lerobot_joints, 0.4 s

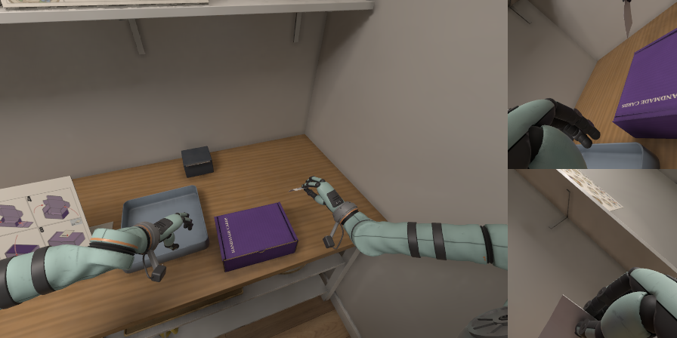R joints 18 76 -57 113 90 54 -53, 468 -311 1037, 82 20 -53, 52 13 85, 0, tips 13 36 104, 18 46 106, 3 44 105. L joints 57 52 -76 117 38 -52 70, 442 57 994, 19 -12 -97, -73 65 -23, 42, tips 13 -12 104, 18 -66 105, 4 -66 105. Torso joints 371. Base. Head -17 40. Camera 85 -26 1510, 71 -23 -66, -30 -96 1
{"right_j1.pos": 18.0, "right_j2.pos": 76.3, "right_j3.pos": -57.4, "right_j4.pos": 112.9, "right_j5.pos": 90.3, "right_j6.pos": 54.3, "right_j7.pos": -53.0, "right_grip.pos": 0, "right_thumb_x.pos": 12.9, "right_thumb_y.pos": 36.0, "right_thumb_z.pos": 104.1, "right_index_x.pos": 17.5, "right_index_y.pos": 46.0, "right_index_z.pos": 105.9, "right_middle_x.pos": 3.5, "right_middle_y.pos": 44.4, "right_middle_z.pos": 104.9, "left_j1.pos": 57.3, "left_j2.pos": 51.6, "left_j3.pos": -75.8, "left_j4.pos": 116.7, "left_j5.pos": 37.9, "left_j6.pos": -52.2, "left_j7.pos": 70.1, "left_grip.pos": 52, "left_thumb_x.pos": 12.9, "left_thumb_y.pos": -12.1, "left_thumb_z.pos": 104.3, "left_index_x.pos": 17.8, "left_index_y.pos": -66.3, "left_index_z.pos": 105.5, "left_middle_x.pos": 3.6, "left_middle_y.pos": -66.5, "left_middle_z.pos": 105.4, "t1.pos": 370.5, "forward.pos": 0.0, "left.pos": 0.0, "turn_left.pos": 0.0, "pan.pos": -17.2, "tilt.pos": 40.2}

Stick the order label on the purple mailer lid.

{"right_j1.pos": 22.4, "right_j2.pos": 68.1, "right_j3.pos": -61.1, "right_j4.pos": 115.1, "right_j5.pos": 90.5, "right_j6.pos": 49.1, "right_j7.pos": -58.2, "right_grip.pos": 0, "right_thumb_x.pos": 12.4, "right_thumb_y.pos": 41.4, "right_thumb_z.pos": 102.3, "right_index_x.pos": 17.1, "right_index_y.pos": 42.7, "right_index_z.pos": 104.9, "right_middle_x.pos": 3.8, "right_middle_y.pos": 41.7, "right_middle_z.pos": 103.4, "left_j1.pos": 75.2, "left_j2.pos": 43.3, "left_j3.pos": -86.7, "left_j4.pos": 99.7, "left_j5.pos": 65.0, "left_j6.pos": -38.8, "left_j7.pos": 45.1, "left_grip.pos": 52, "left_thumb_x.pos": 12.8, "left_thumb_y.pos": -11.5, "left_thumb_z.pos": 104.5, "left_index_x.pos": 17.8, "left_index_y.pos": -66.4, "left_index_z.pos": 105.5, "left_middle_x.pos": 3.6, "left_middle_y.pos": -66.6, "left_middle_z.pos": 105.4, "t1.pos": 370.3, "forward.pos": -0.1, "left.pos": 0.0, "turn_left.pos": 0.0, "pan.pos": -17.1, "tilt.pos": 40.2}
